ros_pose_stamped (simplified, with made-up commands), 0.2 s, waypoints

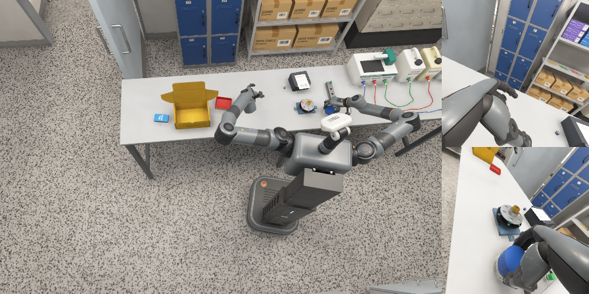R 537 -171 950, -1 0 -100, 50 87 0, 49, tips 16 13 123, 26 78 125, 6 78 124, -13 42 56. L 488 345 1100, 55 -59 -59, -67 -74 11, 53, tips 17 1 123, 28 -93 125, 6 -44 75, -13 -40 67. Base. Camera -555 451 2639, 38 3 -93, 17 -99 3
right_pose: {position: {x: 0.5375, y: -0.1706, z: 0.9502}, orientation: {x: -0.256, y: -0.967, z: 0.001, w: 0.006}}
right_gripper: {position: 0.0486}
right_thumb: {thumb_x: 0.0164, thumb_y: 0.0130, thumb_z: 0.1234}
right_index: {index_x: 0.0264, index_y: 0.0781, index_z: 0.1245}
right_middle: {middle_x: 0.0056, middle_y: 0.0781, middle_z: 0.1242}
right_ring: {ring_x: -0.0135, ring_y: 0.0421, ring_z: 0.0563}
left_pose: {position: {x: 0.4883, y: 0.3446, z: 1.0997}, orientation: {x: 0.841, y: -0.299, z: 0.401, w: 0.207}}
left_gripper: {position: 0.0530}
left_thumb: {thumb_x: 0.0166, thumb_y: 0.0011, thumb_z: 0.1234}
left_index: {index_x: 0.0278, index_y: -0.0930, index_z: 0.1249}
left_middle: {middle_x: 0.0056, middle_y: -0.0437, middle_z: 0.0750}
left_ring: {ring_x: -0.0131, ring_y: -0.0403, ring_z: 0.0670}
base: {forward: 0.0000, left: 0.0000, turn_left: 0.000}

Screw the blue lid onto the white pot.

right_pose: {position: {x: 0.5381, y: -0.1731, z: 0.9452}, orientation: {x: -0.408, y: -0.913, z: 0.004, w: 0.006}}
right_gripper: {position: 0.0340}
right_thumb: {thumb_x: 0.0217, thumb_y: 0.0560, thumb_z: 0.1097}
right_index: {index_x: 0.0244, index_y: 0.0537, index_z: 0.1187}
right_middle: {middle_x: 0.0056, middle_y: 0.0558, middle_z: 0.1174}
right_ring: {ring_x: -0.0134, ring_y: 0.0422, ring_z: 0.0562}
left_pose: {position: {x: 0.4898, y: 0.3442, z: 1.0992}, orientation: {x: 0.841, y: -0.299, z: 0.401, w: 0.207}}
left_gripper: {position: 0.0529}
left_thumb: {thumb_x: 0.0165, thumb_y: 0.0009, thumb_z: 0.1235}
left_index: {index_x: 0.0278, index_y: -0.0932, index_z: 0.1249}
left_middle: {middle_x: 0.0056, middle_y: -0.0438, middle_z: 0.0744}
left_ring: {ring_x: -0.0130, ring_y: -0.0406, ring_z: 0.0674}
